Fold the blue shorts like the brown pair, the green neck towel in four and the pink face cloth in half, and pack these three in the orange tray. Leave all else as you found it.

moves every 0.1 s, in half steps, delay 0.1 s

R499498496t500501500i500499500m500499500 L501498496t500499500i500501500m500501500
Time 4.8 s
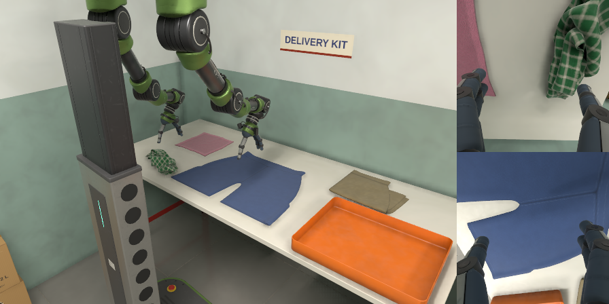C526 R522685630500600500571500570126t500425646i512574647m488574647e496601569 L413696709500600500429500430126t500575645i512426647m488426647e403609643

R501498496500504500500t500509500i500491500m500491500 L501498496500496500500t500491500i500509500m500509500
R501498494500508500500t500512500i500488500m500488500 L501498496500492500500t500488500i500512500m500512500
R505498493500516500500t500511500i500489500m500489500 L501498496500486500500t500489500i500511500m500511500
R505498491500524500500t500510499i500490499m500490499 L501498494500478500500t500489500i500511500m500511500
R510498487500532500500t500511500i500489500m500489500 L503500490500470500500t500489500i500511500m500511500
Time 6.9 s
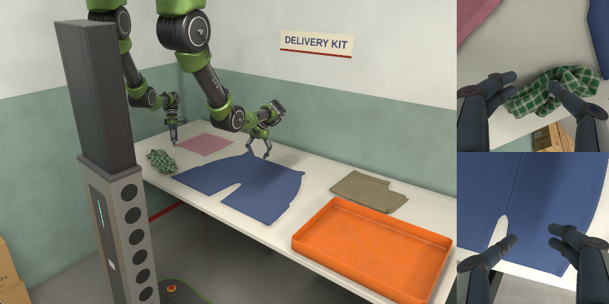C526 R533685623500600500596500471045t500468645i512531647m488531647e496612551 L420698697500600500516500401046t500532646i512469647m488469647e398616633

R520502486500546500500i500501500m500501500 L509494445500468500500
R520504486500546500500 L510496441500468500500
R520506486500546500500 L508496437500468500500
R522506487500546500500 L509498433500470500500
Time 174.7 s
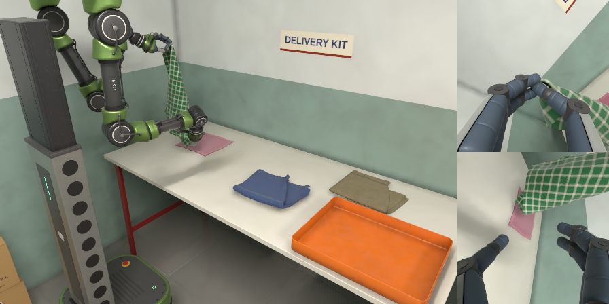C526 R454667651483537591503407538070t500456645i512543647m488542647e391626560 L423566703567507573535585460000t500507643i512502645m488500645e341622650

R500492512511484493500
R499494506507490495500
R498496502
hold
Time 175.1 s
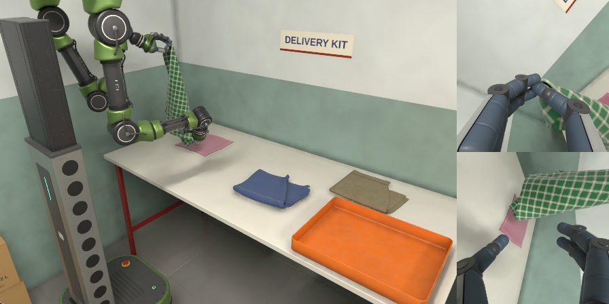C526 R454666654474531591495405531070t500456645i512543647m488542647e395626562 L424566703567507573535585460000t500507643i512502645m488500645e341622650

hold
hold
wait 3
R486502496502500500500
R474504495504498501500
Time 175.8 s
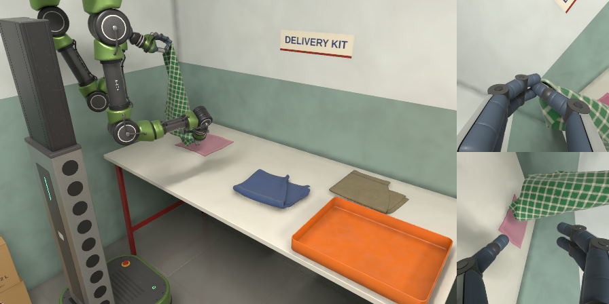C526 R454666654473531591494405531070t500456645i512543647m488542647e395626562 L423566703567507573535585460000t500507643i512502645m488500645e341622650

R454508494506496501500
R440510494508494499500
R422514494510492499500
R410518496512492500500
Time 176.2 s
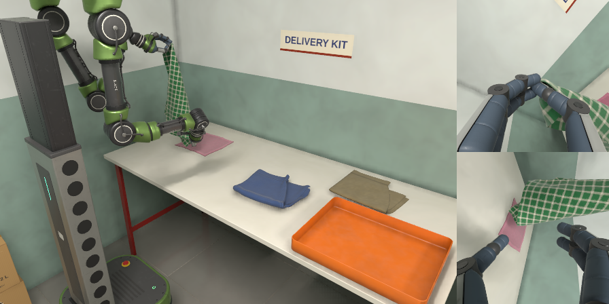C526 R449667653471528592494404528070t500456645i512543647m488542647e391626560 L423566703567507573535585460000t500507643i512502645m488500645e341622650

R403520500512492500500
R401522505512492502500
R402522510510490501500
R403522516510492503500
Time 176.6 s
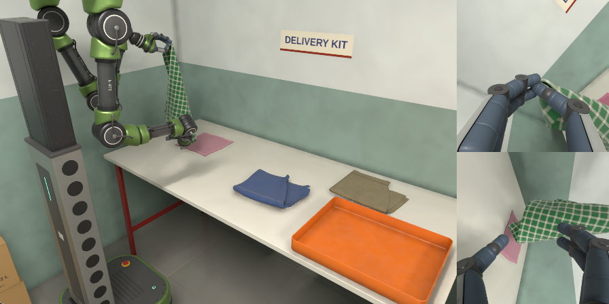C526 R433670653467522592493403521070t500456645i512543647m488542647e383625553 L423566703567507573535585460000t500507643i512502645m488500645e341622650

R405522520508492503500
R406522524508492503500
R416520526
R426518525506494501500
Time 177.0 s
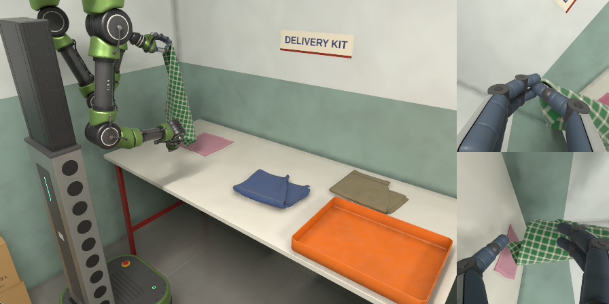C526 R417674657462517591494401516070t500456645i512543647m488542647e381623546 L423566703567507573535585460000t500507643i512502645m488500645e341622650

R443514521
R458510517504496501500
R475506509
hold
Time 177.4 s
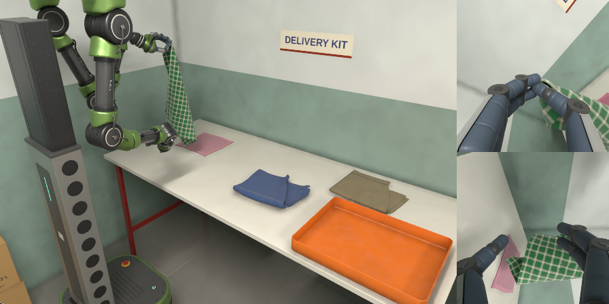C526 R406677660460514590494401513070t500456645i512543647m488542647e384623543 L423566703567507573535585460000t500507643i512502645m488500645e341622650

hold
hold
R500496500502504500500t500496500i500504500m500504500 L501496496
R501496504504508499500 L503492494
R503494506509516495500m500504500 L505488491502500498500
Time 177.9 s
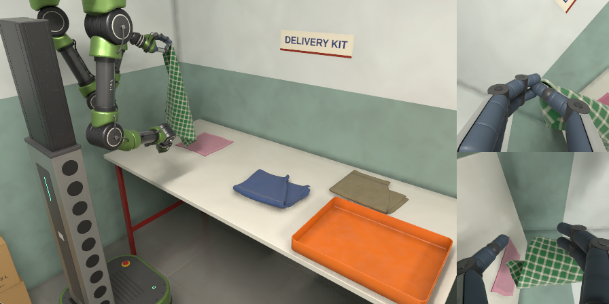C526 R405677661460514590494401512071t500455645i512543647m488543647e384623543 L423566703567507573535585460000t500507643i512502645m488500645e341622650

R505494511511522491500 L508484487
R507492511515530490500 L510480483502500496500
R508492513518534488500 L512476481502500496500
R510490515518538488500 L514476482502500496500
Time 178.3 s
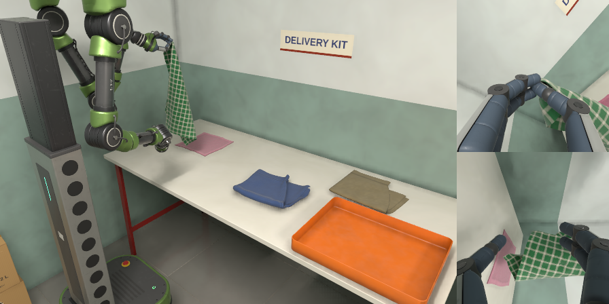C526 R406676663471510595491401508077t500452645i512546647m488547647e385622539 L425563701568506574535585461000t500507643i512502645m488500645e344621651

R512492516518538486500 L514474482
R510490515518536488500 L512478483502500498500
R508490515518532488500 L512478485502500498500
R506490513515528492500 L510482485502500496500
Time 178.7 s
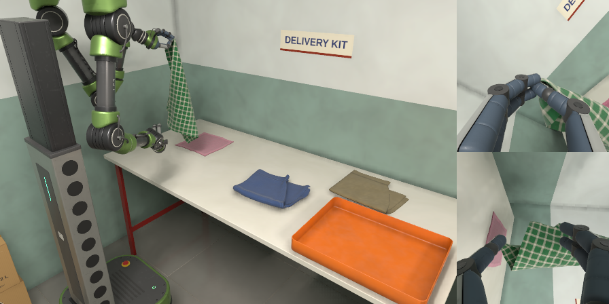C526 R409675666492501600484401500077t500452645i512546647m488547647e389621535 L428559698568504574537585462000t500507643i512502645m488500645e348620651

R504490513513526492500 L508482487502500496500
R505492511513524494500 L508484487
R505494511513524492500 L508482487502500498500
R506492513513526492500 L508482487502500498500
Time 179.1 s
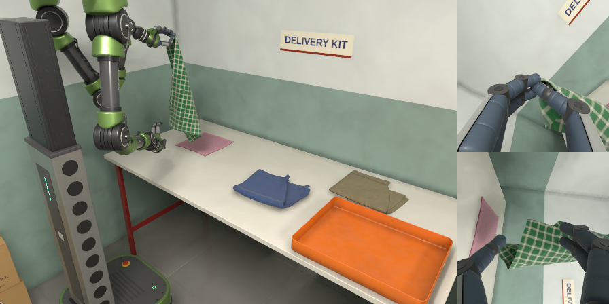C526 R410673668508493599479402495077t500452645i512546647m488547647e394622535 L430557696568502574538585463000t500507643i512502645m488500645e351619650

R510490515515532490500 L510480485504500499500
R512486520520536488500 L512478481
R512486520522538487500 L514474482504500497500
R511484522522538487500 L514474482
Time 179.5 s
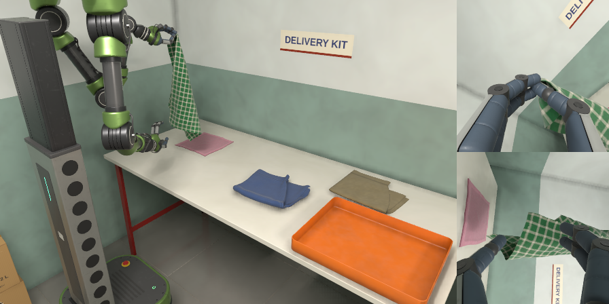C526 R412672671523485596473404491078t500452645i512546647m488547647e398623540 L432554694568500574539585464000t500507643i512502645m488500645e354617649

R510486519522538487500 L514474482502500496500
R510488519520538486500 L512474481502500496500
R510490519520538486500 L515474480
R511488522520538488500 L515476480504500497500
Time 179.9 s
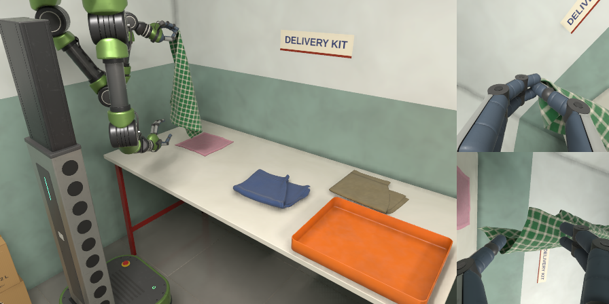C526 R415670674542470586463408486078t500452645i512546647m488547647e399625552 L435549691567498574540585465000t500507643i512502645m488500645e359615648

R511488522520538488500 L514474482
R511488522520538488500 L514476482504500497500
R509490521518538488500 L512474481
R510490519518536488500 L512476481502502496500
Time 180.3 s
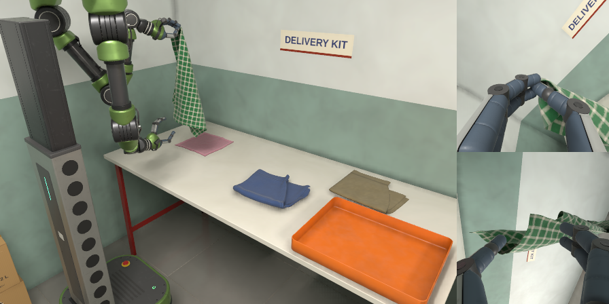C526 R417668678557458571453413485078t500452645i512546647m488547647e396626568 L438545688567496574542585467000t500507643i512502645m488500645e363613647

R508490517515532490500 L510480483
R506492515513524492500 L508484487502500498500
R505494511509518495500 L505486489502500498500
R503496504506512497500
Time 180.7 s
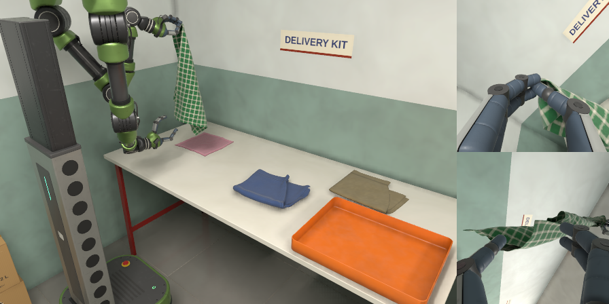C526 R419666681565448554445418487078t500452645i512546647m488547647e390623586 L440542686568494573543585468000t500507643i512502645m488500645e366611646

L501494494
hold
hold
hold
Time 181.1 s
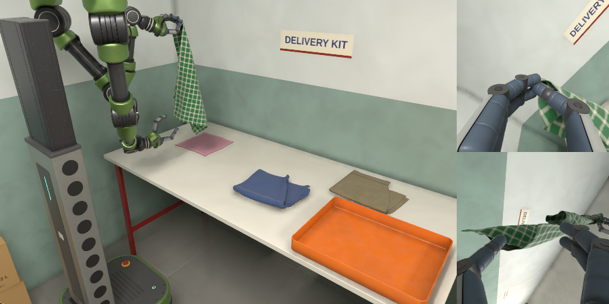C526 R420666681567445549443419488078t500452645i512546647m488547647e388621592 L441541685568493573543585468000t500507643i512502645m488500645e367611645

hold
hold
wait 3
R502496500
R508492501
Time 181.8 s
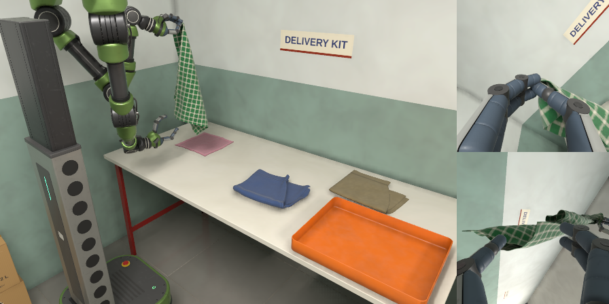C526 R420666681567445549443419488078t500452645i512546647m488547647e389621592 L441541685568493573543585468000t500507643i512502645m488500645e367611645

R514488500
R518484500
R522476501
R524470501
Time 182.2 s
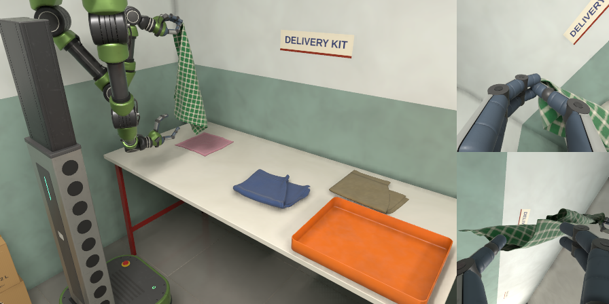C526 R422664682568445549443419488078t500452645i512546647m488547647e390622590 L441541685568493573543585468000t500507643i512502645m488500645e367611645

R524466501
R520464501
R514464500
R510468499
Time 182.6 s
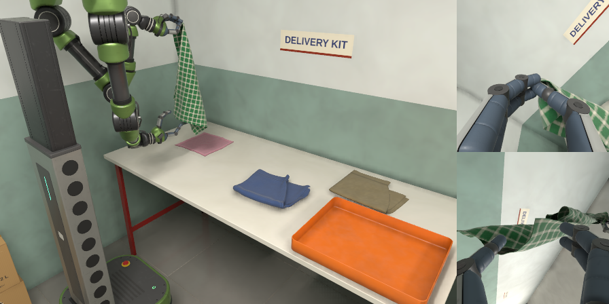C526 R426659682568445549443419488078t500452645i512546647m488547647e392624585 L441541685568493573543585468000t500507643i512502645m488500645e367611645

R506474499
R504480499
hold
hold
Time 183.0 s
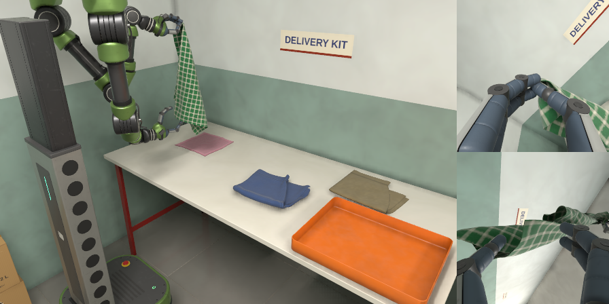C526 R428655682568445549443419488078t500452645i512546647m488547647e393625581 L441541685568493573543585468000t500507643i512502645m488500645e367611645

hold
R498498500
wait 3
Rt500506500i500495500m500495500
hold
Rm500495500
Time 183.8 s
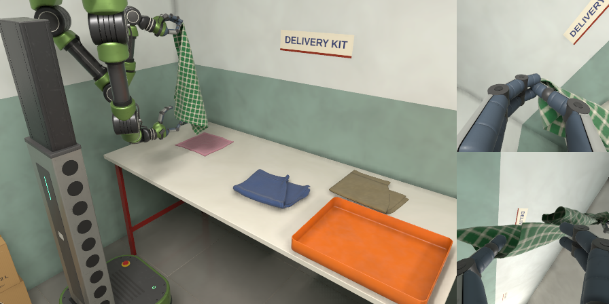C526 R428654682567445549443419488076t500453645i512546647m488546647e394625580 L441541685568493573543585468000t500507643i512502645m488500645e367611645

Rt500505500i500495500m500495500
Rt500505500i500495500m500495500
Rt500505500i500495500m500495500
Rt500505500i500495500m500495500
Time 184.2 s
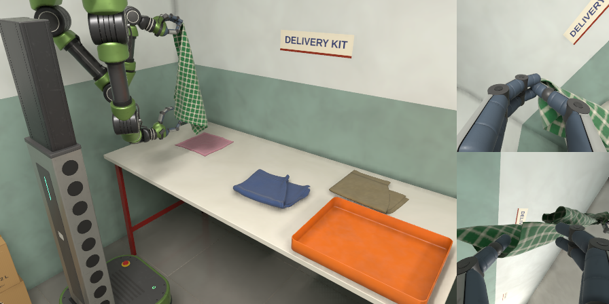C526 R428654682567445549443419488063t500460645i512540647m488540647e394625580 L441541685568493573543585468000t500507643i512502645m488500645e367611645

Rt500505500i500495500m500495500
Rt500505500i500495500m500495500
Rt500505500i500495500m500495500
Rt500505500i500495500m500495500
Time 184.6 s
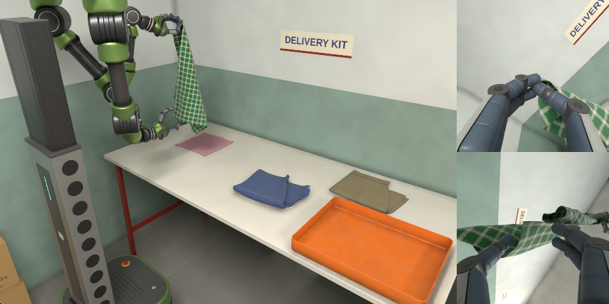C526 R428654682567445549443419488051t500466645i512534647m488534647e394625580 L441541685568493573543585468000t500507643i512502645m488500645e367611645

Rt500505500i500495500m500495500
Rt500505500i500494500m500495500
Rt500505500i500494500m500495500
Rt500505500i500494500m500495500
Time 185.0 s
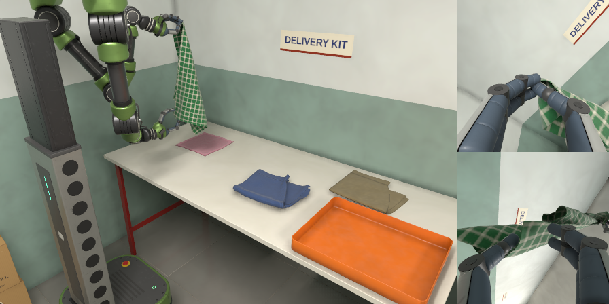C526 R428654682567445549443419488040t500471645i512528647m488529647e394625580 L441541685568493573543585468000t500507643i512502645m488500645e367611645

Rt500505500i500494500m500495500
Rt500504500i500494500m500495500
Rt500504500i500494500m500495500
Rt500504500i500494500m500495500
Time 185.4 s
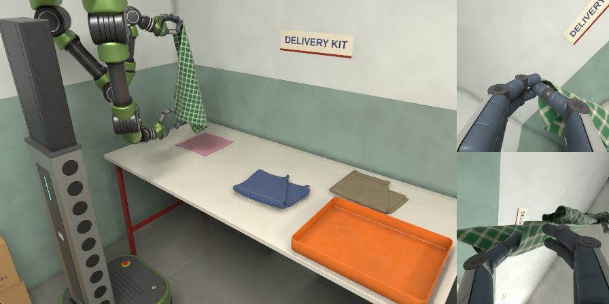C526 R428654682567445549443419488028t500477645i512521647m488523647e394625580 L441541685568493573543585468000t500507643i512502645m488500645e367611645

Rt500504500i500494500m500495500
Rt500504500i500494500m500495500
Rt500504500i500494500m500495500
Rt500504500i500494500m500495500
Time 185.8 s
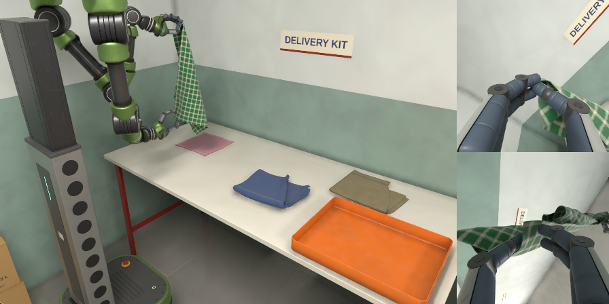C526 R428654682567445549443419488017t500482645i512514647m488517647e394625580 L441541685568493573543585468000t500507643i512502645m488500645e367611645

Rt500504500i500494499m500495500
Rt500504500i500494499m500495500
Rt500504500i500494500m500495500
Rt500504500i500495500m500495500
